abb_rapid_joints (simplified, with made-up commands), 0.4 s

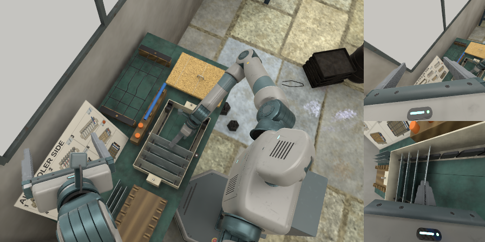R joints 34 58 -83 125 -152 35 89, 421 -137 31, 32 58 -75, -3 -78 -62, 1. L joints -11 139 49 94 -43 56 -10, 576 198 847, 66 -44 -61, -69 -68 -25, 128. Torso joints 923. Base. Camera 308 267 1460, 8 -36 -93, -92 -39 7
T_ROB_R: MoveAbsJ [34.4,57.6,-83.4,124.9,-152.0,34.6,88.8], v10, fine, tool0;
T_ROB_R: g_MoveTo 1.3;
T_ROB_L: MoveAbsJ [-10.5,139.2,49.2,94.3,-42.5,56.2,-10.2], v10, fine, tool0;
T_ROB_L: g_MoveTo 128.0;
Set_torso [923.0];
Set_base [0.0,0.0,0.0];

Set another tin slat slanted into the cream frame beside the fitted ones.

T_ROB_R: MoveAbsJ [33.6,57.0,-83.0,124.6,-153.0,34.7,89.0], v20, fine, tool0;
T_ROB_R: g_MoveTo 13.3;
